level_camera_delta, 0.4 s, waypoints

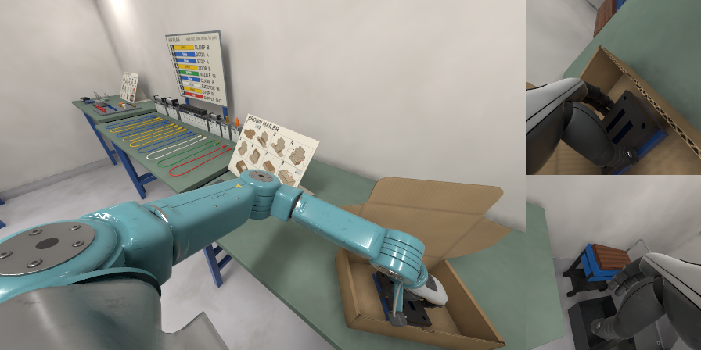R 519 182 -188, 9 100 1, 100 -9 4, 51, tips 15 14 125, 21 80 126, 4 80 126. L 336 484 172, 3 98 19, -99 0 17, 69, tips 16 -7 125, 21 -91 126, 4 -91 125. Base. Head 43 36. Camera 1320, 0 58 81, 100 0 0

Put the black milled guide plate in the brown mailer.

R500500500500500500499t499501500i500500500m500499500 L500503500500500500485t503465494i500523499m499513498 B500500500
